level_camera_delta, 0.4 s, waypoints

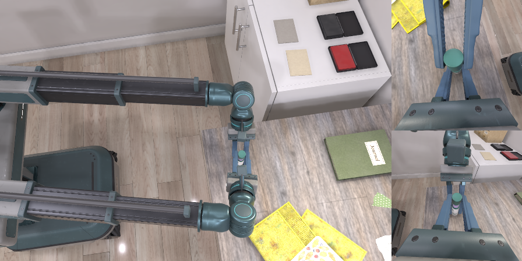R 97 918 308, 9 51 85, 99 0 -10, 23. L 98 994 314, 0 83 -55, -100 0 0, 22. Camera 1018, -4 92 39, 100 4 0

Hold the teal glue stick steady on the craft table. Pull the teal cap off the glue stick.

R502500486500500500477 L501501500500500500538
